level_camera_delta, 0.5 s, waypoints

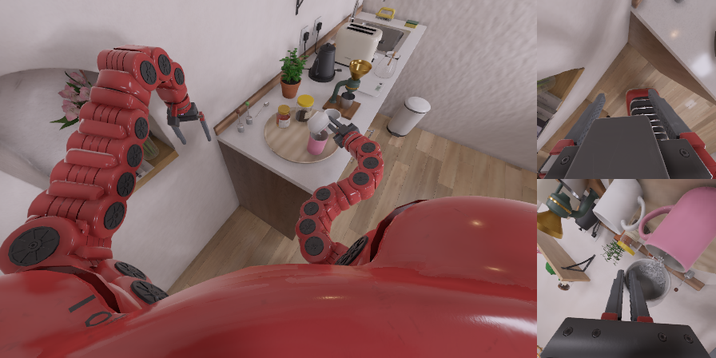R 244 502 576, -34 20 92, -75 53 -39, 9. L -266 491 464, 0 100 0, 98 0 17, 80. Camera 669, 0 86 51, 100 0 0

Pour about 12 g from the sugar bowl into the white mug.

R493497505491498487491 L500500500
